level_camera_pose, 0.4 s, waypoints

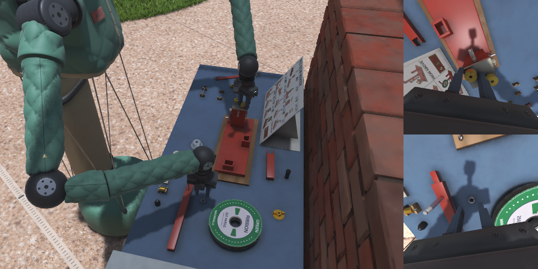R 4 1070 762, 0 100 0, 97 0 -22, 32. L 197 962 1185, 0 100 0, -65 0 76, 32. Base. Camera 1131, 0 70 72, 100 0 0
R501767441500600500597500478032 L549741546500600500435500576032 B500500500

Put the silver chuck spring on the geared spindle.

L549740546500600500400500497032
